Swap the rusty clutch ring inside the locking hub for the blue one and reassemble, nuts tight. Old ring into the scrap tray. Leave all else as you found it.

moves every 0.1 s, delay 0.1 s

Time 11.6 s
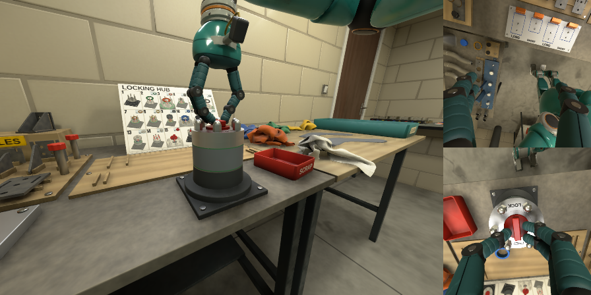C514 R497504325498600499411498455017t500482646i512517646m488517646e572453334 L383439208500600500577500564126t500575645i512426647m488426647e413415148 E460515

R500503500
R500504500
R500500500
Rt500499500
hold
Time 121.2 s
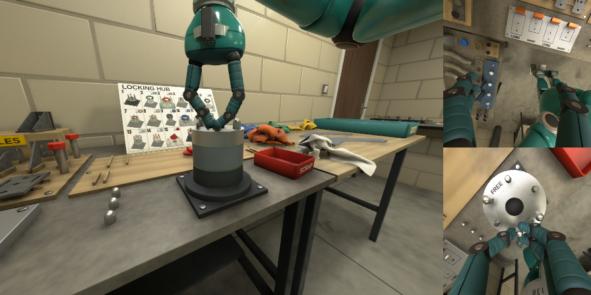C514 R497505314500600500599500484000t500491646i512509646m488508646e567458336 L383439208500600500577500564126t500575645i512426647m488426647e413415148 E460515

R501499500500500500500t500509496i500495498m500495498
R501499500500499500500t500503499i500498500m500498500
R501500500500500500500t500499500i500501500m500501500
R502500500500506499500t500498500i500502500m500502500
R502499500500526499500t500497499i500504499m500503499e502494499
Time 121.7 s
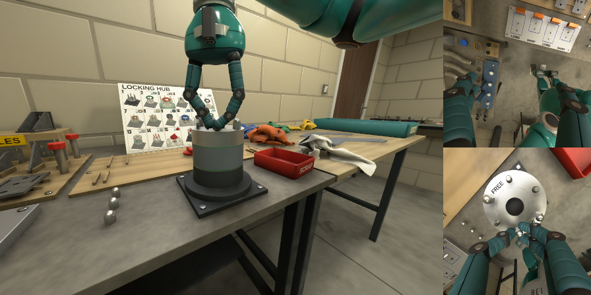C514 R497505314499600500599500485002t500490646i512510646m488509647e567458336 L383439208500600500577500564126t500575645i512426647m488426647e413415148 E460515

R501498501500546500500t500497500i500505500m500505500
R500498501500556501500t500494499i500507500m500507500
R501500500500558500500t500494499m500505500
R501500500500558500500t500496499i500502500m500503500
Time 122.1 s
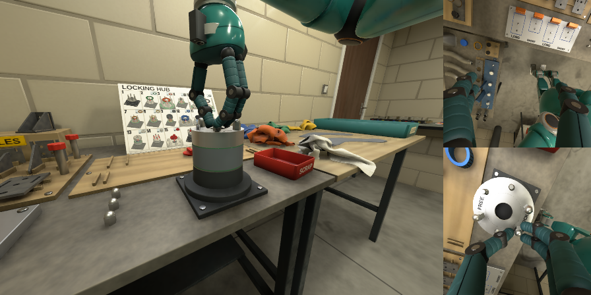C514 R497504314500600500574500432011t500485646i512514646m488513646e568456335 L383439208500600500577500564126t500575645i512426647m488426647e413415148 E460515

R501500500500557500500t500499500e502492498
R501500500500557500500
R501499500500557501500
R501500500500558501500
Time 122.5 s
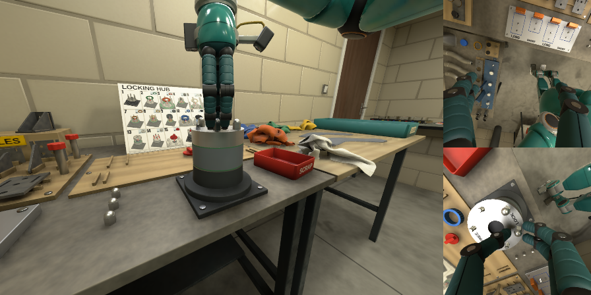C514 R497504314500600500496500400018t500482645i512517646m488516646e568454335 L383439208500600500577500564126t500575645i512426647m488426647e413415148 E460515

R501500500500558500500
R501500499499558500500e500494498
R500500499500558500500
R500500499500557500500
